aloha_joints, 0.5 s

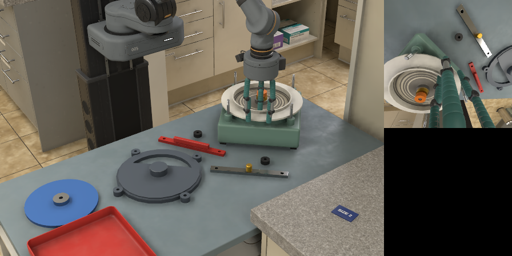R joints -13 -4 42 94 -14 52 -43, 602 149 113, 0 0 -100, 73 -69 0, 54. Torso joints 805. Base. Camera 1741 -803 993, -72 45 -53, 55 84 -3
[-0.220, -0.069, 0.737, 1.634, -0.242, 0.904, -0.758, 0.42, 0.805, 0.000, 0.000, 0.000]

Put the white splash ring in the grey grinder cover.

[-0.220, -0.069, 0.737, 1.634, -0.242, 0.904, -0.758, 0.36, 0.805, 0.000, 0.000, 0.000]
